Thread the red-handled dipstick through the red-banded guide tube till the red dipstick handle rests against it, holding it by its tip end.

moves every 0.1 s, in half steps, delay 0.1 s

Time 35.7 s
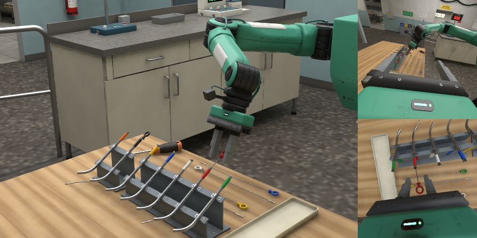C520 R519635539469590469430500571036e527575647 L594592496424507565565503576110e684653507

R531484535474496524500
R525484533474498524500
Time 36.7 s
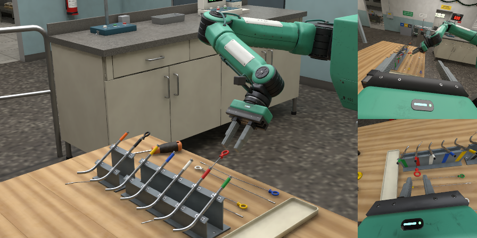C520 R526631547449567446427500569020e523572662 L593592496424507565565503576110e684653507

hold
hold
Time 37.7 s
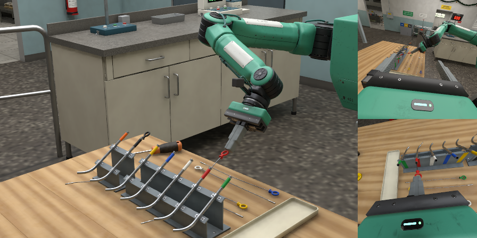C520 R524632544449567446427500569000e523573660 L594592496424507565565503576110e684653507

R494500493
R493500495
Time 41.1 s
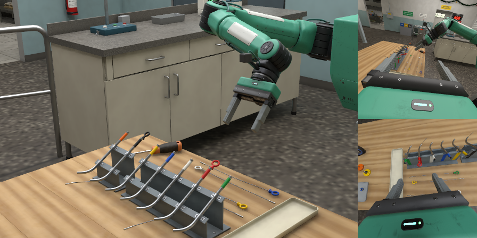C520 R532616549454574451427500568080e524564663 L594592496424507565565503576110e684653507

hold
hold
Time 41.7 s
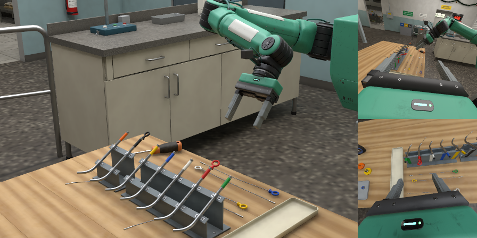C520 R533615550454574451427500569080e525562663 L593592496424507565565503576110e684653507

hold
hold
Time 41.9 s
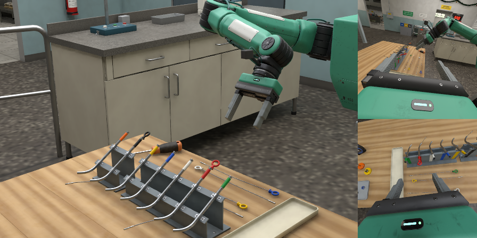C520 R533615550454574451427500569080e525562663 L594592496424507565565503576110e684653507

hold
hold
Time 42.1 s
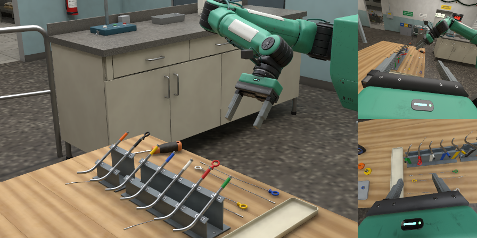C520 R533615550454574451427500569080e525562663 L594592496424507565565503576110e684653507

done
